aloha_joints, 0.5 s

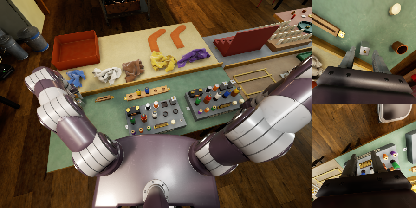R joints 52 12 33 106 0 28 -52, 269 -449 232, 1 -1 -100, -1 100 -1, 41. L joints 42 64 19 52 0 46 -4, 447 537 99, -1 0 -100, -61 79 0, 50. Torso joints 809. Base. Head 0 62. Camera 7 1 866, 47 0 -88, 0 -100 0
[0.731, 1.109, 0.335, 0.907, -0.004, 0.798, -0.069, 0.53, 0.900, 0.206, 0.584, 1.845, 0.005, 0.496, -0.909, 0.43, 0.809, 0.000, 0.000, 0.000, 0.000, 1.084]

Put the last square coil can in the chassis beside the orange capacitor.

[0.737, 1.123, 0.326, 0.890, -0.006, 0.799, -0.066, 0.53, 0.900, 0.206, 0.584, 1.845, 0.003, 0.496, -0.908, 0.43, 0.809, 0.000, 0.000, 0.001, -0.002, 1.084]
